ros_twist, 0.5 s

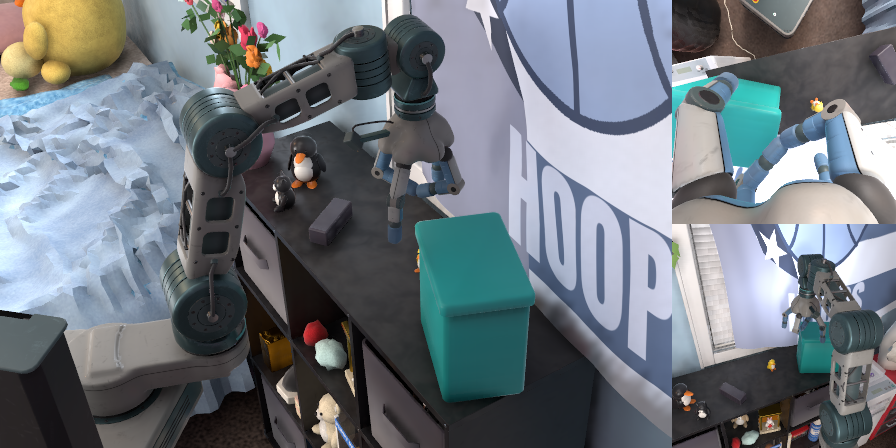R 336 -436 238, 0 -1 -100, 98 -20 1, 149, tips 0 -87 158, 7 0 129, 0 81 158, -7 0 129. Camera -782 -682 1051, 76 26 -60, 27 -96 -7

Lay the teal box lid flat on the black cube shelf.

twist: {linear: {x: -0.093, y: -0.119, z: 0.021}, angular: {x: -0.01, y: -0.02, z: -1.14}}
gripper: {position: 0.156}
thumb: {thumb_x: 0.000, thumb_y: 0.000, thumb_z: 0.000}
index: {index_x: 0.000, index_y: 0.000, index_z: 0.000}
middle: {middle_x: 0.000, middle_y: 0.009, middle_z: 0.000}
ring: {ring_x: 0.000, ring_y: 0.000, ring_z: 0.000}
